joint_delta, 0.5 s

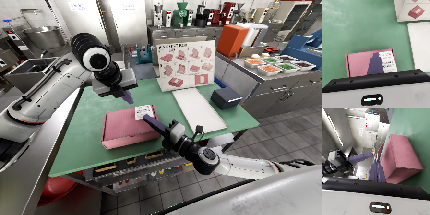R joints 9 46 -56 135 137 35 -15, 436 -38 123, 83 55 -3, -4 1 -100, 0. L joints 71 15 -56 98 56 -103 67, 529 16 154, 37 -17 -91, -3 -99 17, 0. Torso joints 357. Base. Head -15 46. Camera 148 -22 477, 67 -19 -72, -27 -96 0

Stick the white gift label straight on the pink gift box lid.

R533409434485522564424499 L499501501501500501500500 B500500500
